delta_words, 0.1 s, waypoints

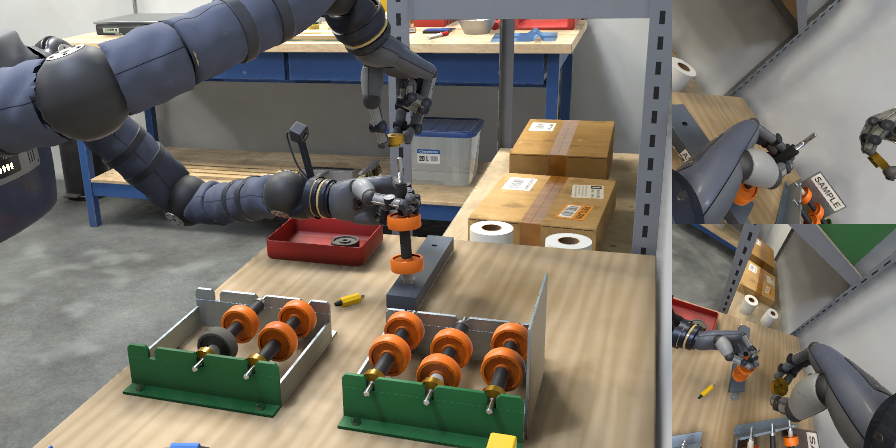R 65 259 1078, 1 100 -4, 74 2 68, 20, tips 15 26 125, 25 61 126, 6 61 125, -10 43 56, -22 42 51. L 80 377 1145, 42 -2 -91, -91 0 -42, 0, tips 16 -43 122, 24 -53 125, 6 -49 123, -10 -42 56, -22 -41 52. Base. Camera 523, -1 33 94, 100 4 0

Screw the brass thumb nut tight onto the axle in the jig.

R right 8 down 2 away 82 tipnear 4 ccw 17 tipright 1 close 14t502513497i498492497m500495498r500500500l501498501 L left 4 away 15 ccw 1t505464477i494523489m498516489r500500500l500500500 B500500500
